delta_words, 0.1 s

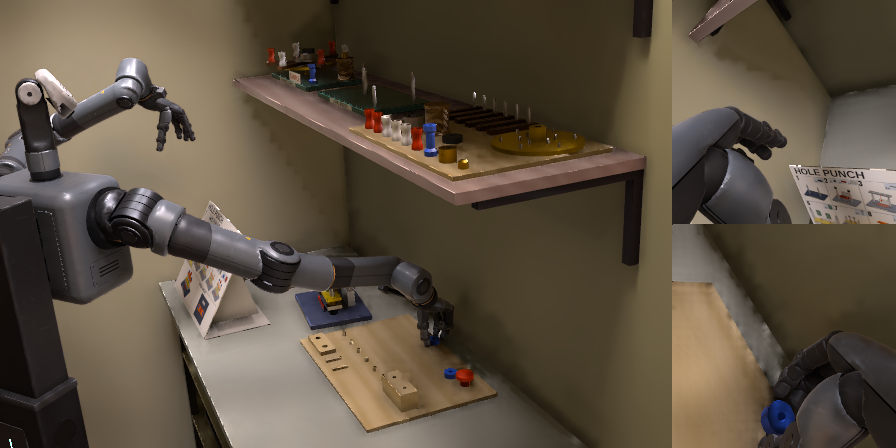R 173 934 1780, -1 100 0, 63 1 77, 36, tips 17 21 124, 26 73 125, 6 73 124, -13 40 67. L -470 466 2106, 0 100 0, -49 0 -87, 96, tips 17 13 122, 29 -106 123, 6 -107 125, -18 -107 121. Base. Camera 1779, -2 33 94, 100 7 0

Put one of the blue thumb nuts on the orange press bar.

R left 1 down 1 tipaway 0 open 1t500500500i500500500m500500500r500500501 L right 0 B500500500
